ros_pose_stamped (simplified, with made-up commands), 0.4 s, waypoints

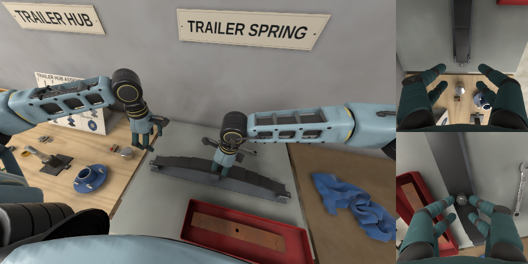R 373 -18 134, 0 0 -100, 96 -29 0, 23, tips 18 -20 131, 19 19 131, -19 20 131, -19 -19 131. L 379 260 211, 0 0 -100, -100 0 0, 56, tips 19 36 131, 19 -36 131, -19 -36 131, -19 36 131. Base. Camera 129 19 607, 63 15 -76, 23 -97 0
right_pose: {position: {x: 0.3729, y: -0.0182, z: 0.1343}, orientation: {x: 0.803, y: 0.596, z: 0.000, w: 0.001}}
right_gripper: {position: 0.0233}
right_thumb: {thumb_x: 0.0181, thumb_y: -0.0201, thumb_z: 0.1308}
right_index: {index_x: 0.0186, index_y: 0.0195, index_z: 0.1308}
right_middle: {middle_x: -0.0186, middle_y: 0.0198, middle_z: 0.1312}
right_ring: {ring_x: -0.0186, ring_y: -0.0192, ring_z: 0.1307}
left_pose: {position: {x: 0.3793, y: 0.2598, z: 0.2107}, orientation: {x: 0.707, y: -0.707, z: 0.001, w: 0.001}}
left_gripper: {position: 0.0558}
left_thumb: {thumb_x: 0.0186, thumb_y: 0.0361, thumb_z: 0.1307}
left_index: {index_x: 0.0186, index_y: -0.0360, index_z: 0.1306}
left_middle: {middle_x: -0.0186, middle_y: -0.0360, middle_z: 0.1308}
left_ring: {ring_x: -0.0186, ring_y: 0.0359, ring_z: 0.1310}
base: {forward: 0.0000, left: 0.0000, turn_left: 0.000}

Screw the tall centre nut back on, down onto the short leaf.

right_pose: {position: {x: 0.3912, y: -0.0131, z: 0.1344}, orientation: {x: 0.375, y: 0.927, z: -0.001, w: 0.001}}
right_gripper: {position: 0.0184}
right_thumb: {thumb_x: 0.0181, thumb_y: -0.0161, thumb_z: 0.1308}
right_index: {index_x: 0.0186, index_y: 0.0155, index_z: 0.1308}
right_middle: {middle_x: -0.0186, middle_y: 0.0148, middle_z: 0.1312}
right_ring: {ring_x: -0.0186, ring_y: -0.0153, ring_z: 0.1307}
left_pose: {position: {x: 0.3795, y: 0.2599, z: 0.2108}, orientation: {x: 0.707, y: -0.707, z: 0.000, w: 0.000}}
left_gripper: {position: 0.0568}
left_thumb: {thumb_x: 0.0186, thumb_y: 0.0370, thumb_z: 0.1307}
left_index: {index_x: 0.0186, index_y: -0.0363, index_z: 0.1306}
left_middle: {middle_x: -0.0186, middle_y: -0.0363, middle_z: 0.1308}
left_ring: {ring_x: -0.0186, ring_y: 0.0360, ring_z: 0.1310}
